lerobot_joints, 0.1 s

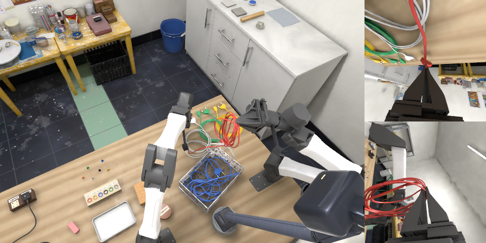R joints 23 -63 143 -10 55 101, 183 -105 403, 49 82 29, -16 -24 96, 5. L joints 44 35 74 38 97 12, 441 -56 71, 48 -30 -83, 51 86 -1, 2. Camera -99 274 1039, 48 -30 -83, -50 -87 2
{"right_j1.pos": 22.7, "right_j2.pos": -63.2, "right_j3.pos": 142.6, "right_j4.pos": -10.0, "right_j5.pos": 55.5, "right_j6.pos": 101.2, "right_grip.pos": 7, "left_j1.pos": 44.3, "left_j2.pos": 35.0, "left_j3.pos": 73.9, "left_j4.pos": 37.6, "left_j5.pos": 96.9, "left_j6.pos": 11.5, "left_grip.pos": 3}

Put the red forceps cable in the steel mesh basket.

{"right_j1.pos": 22.7, "right_j2.pos": -63.2, "right_j3.pos": 142.6, "right_j4.pos": -10.0, "right_j5.pos": 55.5, "right_j6.pos": 101.2, "right_grip.pos": 5, "left_j1.pos": 44.3, "left_j2.pos": 29.8, "left_j3.pos": 74.0, "left_j4.pos": 40.9, "left_j5.pos": 94.0, "left_j6.pos": 9.9, "left_grip.pos": 1}
